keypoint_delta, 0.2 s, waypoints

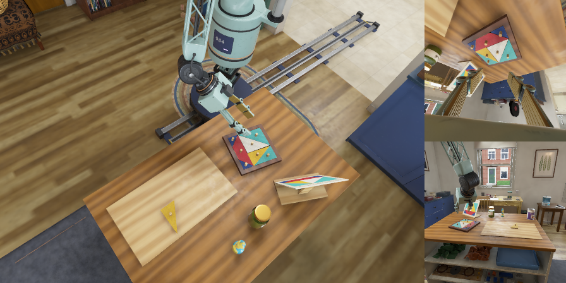R 221 923 628, 70 69 -16, 21 1 98, 80. Base. Camera 1099, 7 86 50, 100 -9 0

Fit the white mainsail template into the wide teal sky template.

R493490500501500502500499502 B500500500
